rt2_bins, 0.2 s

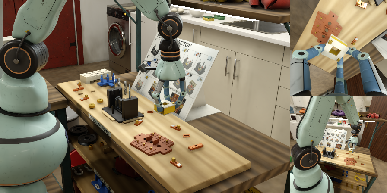R 359 -239 154, 2 -1 -100, 97 22 2, 43, tips 0 -46 147, 20 15 150, -11 12 149. Base. Camera -238 -1069 589, 48 79 -37, 86 -52 0

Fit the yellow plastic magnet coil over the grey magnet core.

0 125 164 140 128 127 123 205 128 128 128 128 128 128 128 128 128 128 128 128
